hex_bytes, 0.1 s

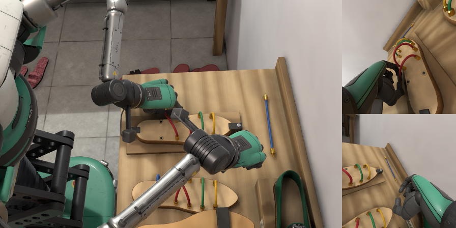R 115 819 394, 0 100 0, 80 0 60, 8, tips 18 31 106, 18 63 108, 6 43 74, -10 40 66, -22 39 59. L -42 912 591, 8 95 30, -97 14 -20, 0, tips 18 -38 106, 24 -51 108, 7 -43 65, -9 -40 58, -21 -40 53. Base. Camera 1813, -3 84 54, 100 3 0

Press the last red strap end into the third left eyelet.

800800800800800800EAD8008008008008008008008008008008008008008008007F87EC7C47E985A853FFF8008008008008008008007F3801800800800800800800800800800
